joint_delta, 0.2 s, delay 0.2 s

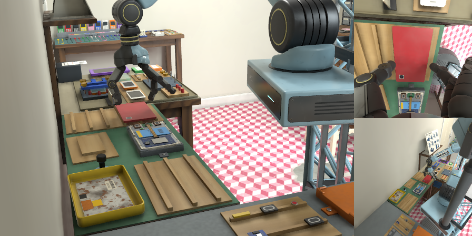R joints 80 50 63 122 -62 52 -173, 517 -284 68, -2 -1 -100, -97 -24 2, 88, tips 0 -57 176, 30 125 157, 0 55 178, -30 125 157. Torso joints 476. Base. Camera 428 1025 442, -4 -94 -33, -100 5 -4

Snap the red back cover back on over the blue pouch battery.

R480517468503469478522499t500500500i500500500m500500500r500500500 B500500500
